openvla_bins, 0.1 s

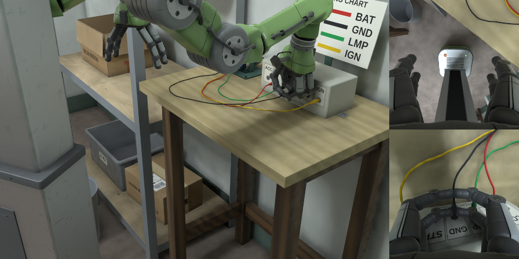R 250 -91 1175, -10 78 61, -56 -56 62, 0, tips 18 -7 130, 18 5 130, -18 9 129, -18 -9 129. L -155 -189 1153, 1 88 48, 92 18 -35, 126, tips 18 74 147, 18 -74 147, -18 -74 147, -18 74 147. Base. Camera 1376, -1 -88 -48

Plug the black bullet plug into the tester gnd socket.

128 128 128 128 128 128 0 128 128 128 128 128 128 128 128 128 128 128 128 128 128 128 128 128 128 255 128 128 128 128 128 128 128 128 128 128 128 128 128 128 128
